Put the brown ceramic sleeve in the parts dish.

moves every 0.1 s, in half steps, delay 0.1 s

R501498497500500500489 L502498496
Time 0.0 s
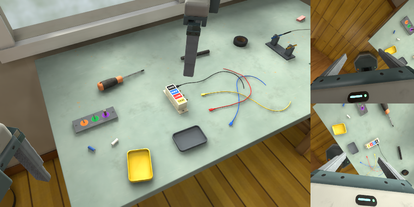C549 R521599375500600500519500598128e601537403 L446599276500600500519500598128e469546195

R489504498
R467514498500500500483
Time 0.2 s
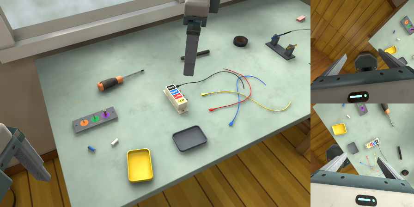C549 R521599375500600500519500598117e601537403 L446598276500600500519500598128e469546195

R437530500
R409544502500500500488
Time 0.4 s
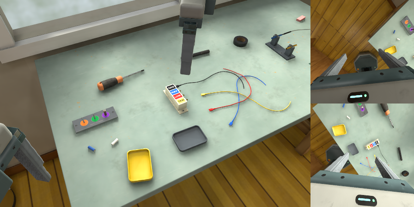C549 R517600375500600500519500598106e599536403 L446598276500600500519500598128e470546195

R390554503
R381556504501500502489
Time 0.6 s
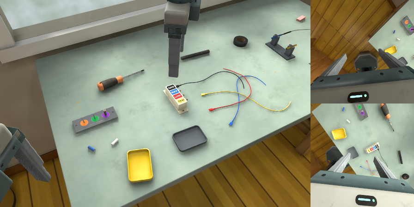C549 R509605376501600500519500598094e592533401 L446598276500600500519500598128e470546195

R380558505
R379558504501500504489
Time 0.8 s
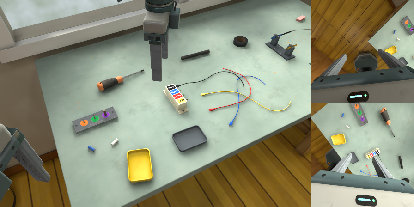C549 R498610376501600500519500598083e582530399 L446599276500600500519500598128e469546195

R380560505
R381564504499500503489
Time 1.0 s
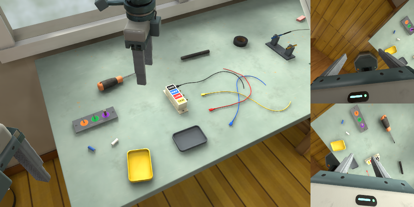C549 R487615377501600500519500598072e571529396 L446599276500600500519500598128e469546195

R384568505 L502498499
R387576503499500503489
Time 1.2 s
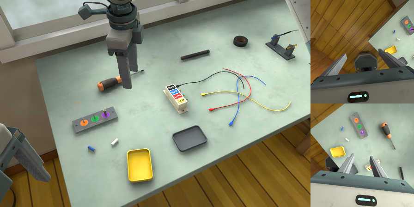C549 R477621377501600500519500598061e560530394 L446598276500600500519500598128e470546195

R396584504
R407594503
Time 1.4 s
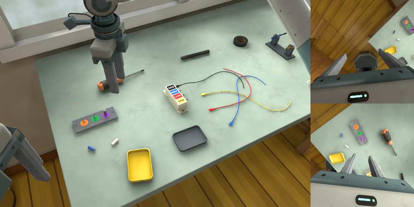C549 R467628378502600499519500598050e549533391 L446599276500600500519500598128e470546196

R429596503
R454590500
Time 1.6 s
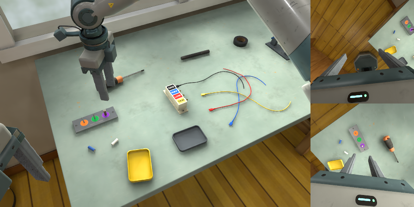C549 R459637378501600499519501598050e540538388 L446599276500600500519500598128e470546196

R476568500
R490542500502500503500
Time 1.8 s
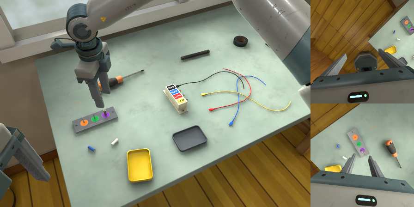C549 R455645378501600499519501598050e534543387 L446599276500600500519500598128e470546196

R497520499
R501506497
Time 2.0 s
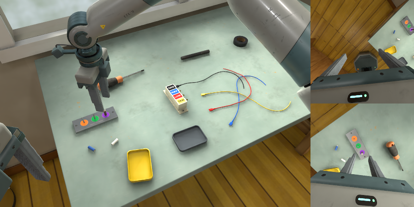C549 R454649379500600500519500598050e532545387 L446599276500600500519500598128e470545196

hold
hold
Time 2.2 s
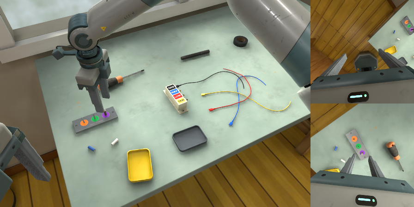C549 R454649379500600500519500598050e531545387 L446598276500600500519500598128e470545196

hold
hold
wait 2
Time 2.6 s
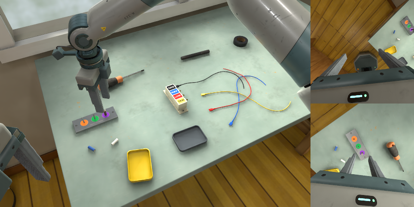C549 R454649379500600500519500598050e532545387 L446598276500600500519500598128e470546196

R502494496
hold
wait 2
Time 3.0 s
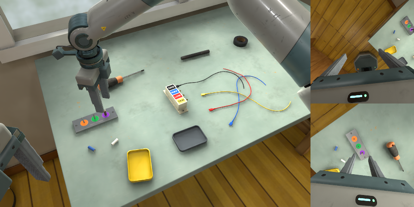C549 R454649378500600500519500598050e532545387 L446598276500600500519500598128e470546196

R501516497500500500476
R501534497
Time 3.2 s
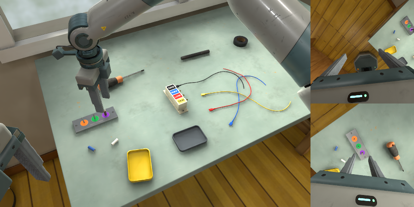C549 R454649378500600500519500598050e532545387 L446598276500600500519500598128e470546196

R501550497
R502552499
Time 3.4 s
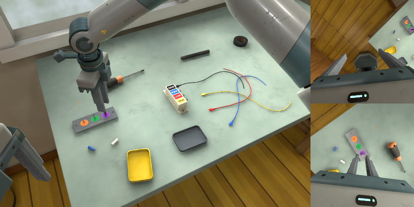C549 R454653378500600500519500598026e531547387 L446598276500600500519500598128e470546196

R502544499
R503532498
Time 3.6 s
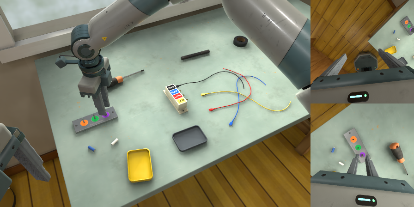C549 R454658378500600500519500598026e529549387 L446599276500600500519500598128e470546196

R502516496
hold
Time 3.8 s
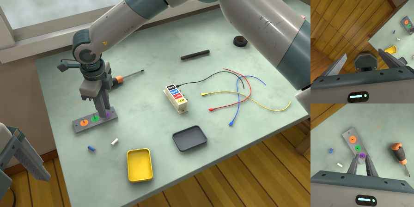C549 R454661378500600500519500598026e528551387 L446599276500600500519500598128e470546196

hold
R502498499500500500474
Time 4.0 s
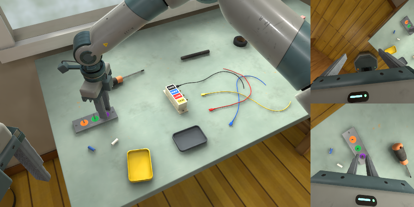C549 R454661378500600500519500598026e528551387 L446598276500600500519500598128e470546196

hold
hold
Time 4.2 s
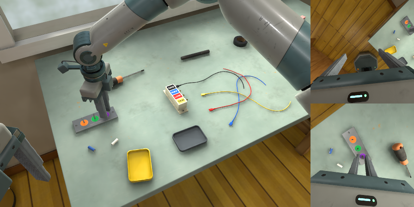C549 R454661378500600500519500598008e528551387 L446598276500600500519500598128e470546196

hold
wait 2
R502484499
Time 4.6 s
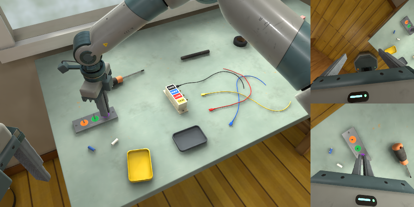C549 R454661378500600500519500598008e528551387 L446598276500600500519500598128e470546196

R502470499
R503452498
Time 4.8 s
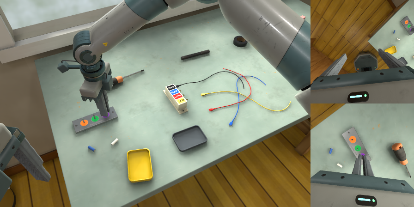C549 R454660378500600500519500598008e528551387 L446599276500600500519500598128e470546196

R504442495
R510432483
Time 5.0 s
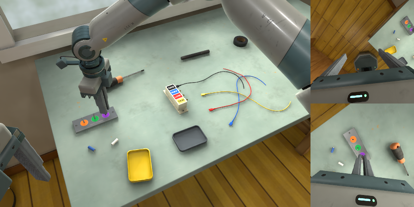C549 R454655378500600500519500598009e530548387 L446599276500600500519500598128e470546196

R520432466
R540446438
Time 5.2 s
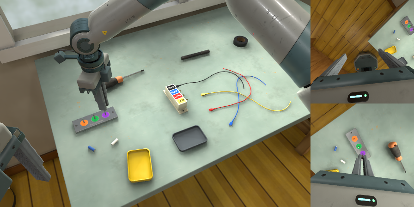C549 R454650377500600500519500598008e531546387 L446599276500600500519500598128e470546196

R560464415e528468502
R572482397e526478506
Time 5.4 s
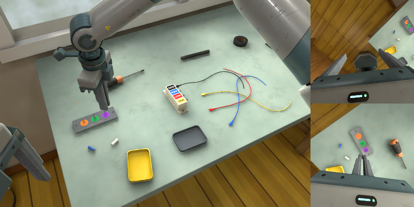C549 R458646372500600500519500598008e534542386 L446599276500600500519500598128e470546196

R576492392e518482502
R575496390e506476491
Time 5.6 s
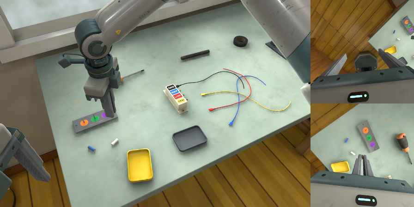C549 R466645360500600500519500598008e538538387 L446598276500600500519500598128e470546196

R573500391e499476484
R575504390e494492492
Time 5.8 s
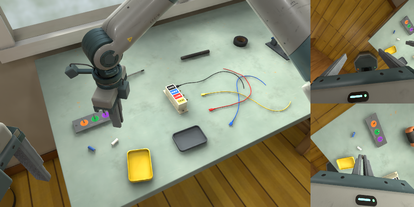C549 R472645351500600500519500598008e538535386 L446598276500600500519500598128e470545196

R571512392e486500490
R563534405e470508484
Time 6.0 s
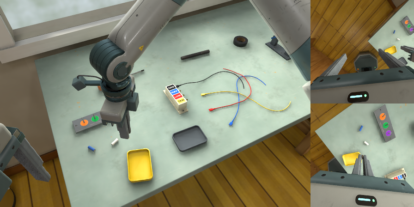C549 R477645344500600501519500598008e538534385 L446598276500600500519500598128e470546196

R551556423e459526487
R532562451e461548500
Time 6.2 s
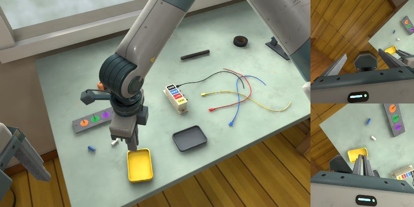C549 R483648335500600500519500598008e537534384 L446598276500600500519500598128e470546196

R516554477e471550508
R505534494e483534507
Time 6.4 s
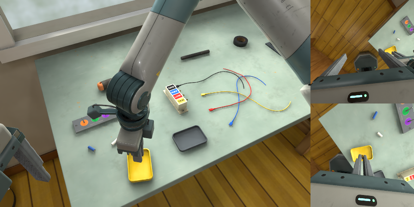C549 R485654331500600500519500598008e533537383 L446599276500600500519500598128e470546196

Re491516501
hold
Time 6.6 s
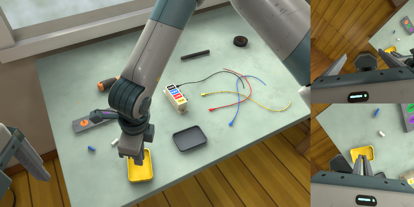C549 R485658331500600500519500598008e531541384 L446599277500600500519500598128e470546196

hold
hold
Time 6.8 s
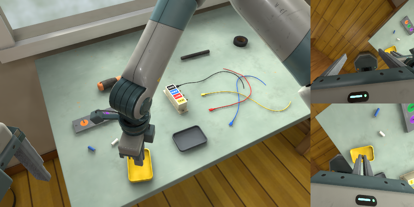C549 R485658331500600500519500598008e531541384 L446598276500600500519500598128e470546196

R501514497
R501528497
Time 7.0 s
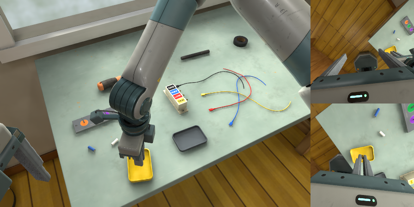C549 R485658331500600500519500598008e531541384 L446598276500600500519500598128e470546196

R502532499
R502524499
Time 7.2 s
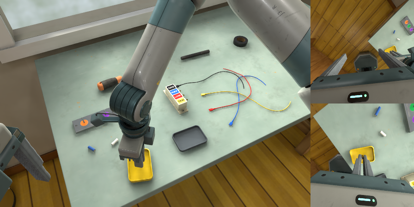C549 R485662331501600500519500598008e529543384 L446598276500600500519500598128e470546196

R502510499501500502500
hold
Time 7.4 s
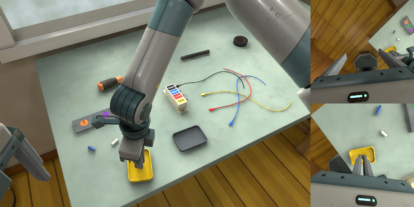C549 R485662331500600500519500598008e529543384 L446598276500600500519500598128e470546196

hold
hold
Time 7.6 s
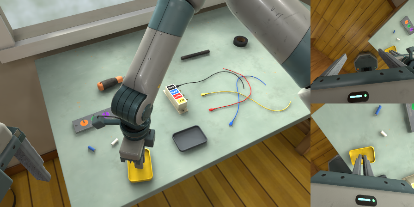C549 R485662331500600500519500598008e529543383 L446598276500600500519500598128e470546196

R502506499500500500516
hold
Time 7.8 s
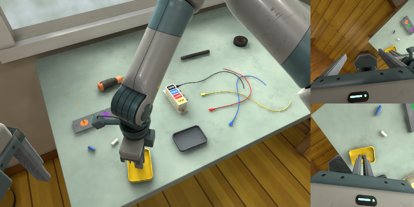C549 R485662331500600500519500598013e529543383 L446599276500600500519500598128e470546196

hold
hold
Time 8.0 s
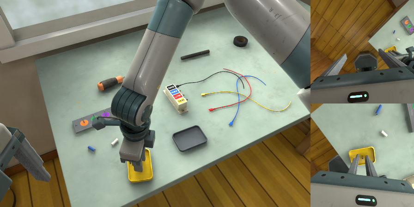C549 R485663331500600500519500598024e529544383 L446599276500600500519500598128e470546196

R503488498
R503470498
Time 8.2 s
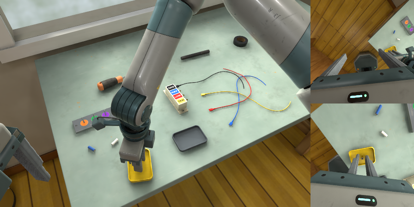C549 R485663331500600500519500598024e529544383 L446599276500600500519500598128e470546196

R502448496
R501424497
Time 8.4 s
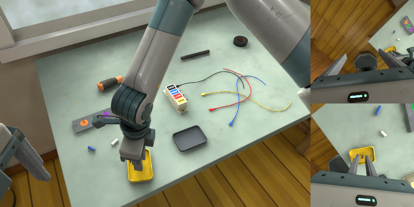C549 R485661331500600500519500598024e529543384 L446598276500600500519500598128e470546196

R502408496500500500526e536464507
R502396499
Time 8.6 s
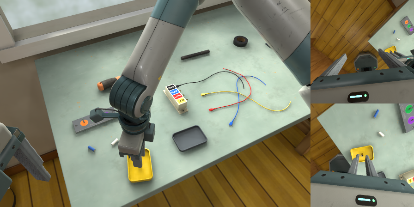C549 R485654331499600500519500598025e532540384 L446598276500600500519500598128e470546196

R503402498
R502418499
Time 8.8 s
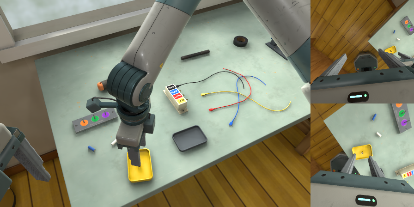C549 R485645331499600500519500598050e536536385 L446598276500600500519500598128e470546196

R503444498
R501470497
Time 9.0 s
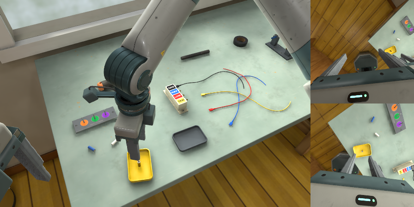C549 R485638331499600500519500598050e540533385 L446598276500600500519500598128e470546196

hold
hold
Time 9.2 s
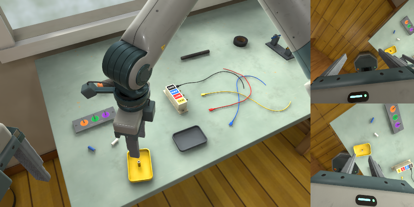C549 R485636331499600500519500598050e541531385 L446598276500600500519500598128e470546196

hold
hold
hold
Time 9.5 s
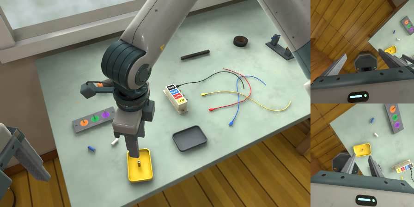C549 R485636331500600500519500598050e541531385 L446599276500600500519500598128e470546196

hold
R502500499
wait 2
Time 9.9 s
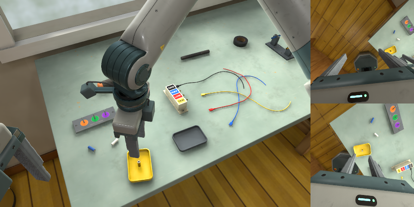C549 R485636331500600500519500598050e541531385 L446598276500600500519500598128e470546196

hold
hold
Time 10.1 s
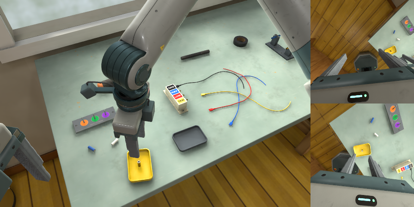C549 R485636331500600500519500598050e541531385 L446598276500600500519500598128e470546196

hold
hold
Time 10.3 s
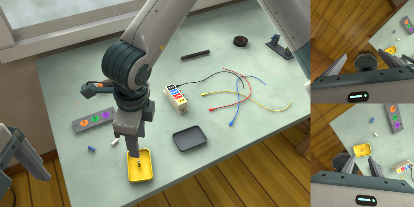C549 R485636331500600500519500598050e541531385 L446598276500600500519500598128e470546196

hold
hold
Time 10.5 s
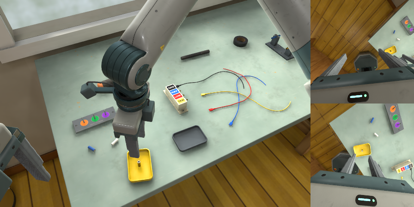C549 R485636331500600500519500598050e541531385 L446598276500600500519500598128e470546196

hold
hold
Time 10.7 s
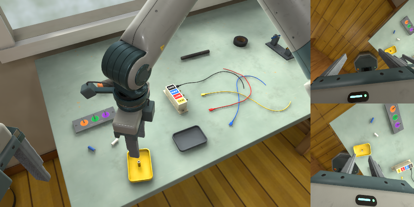C549 R485636331500600500519500598050e541531385 L446598276500600500519500598128e470546196

done
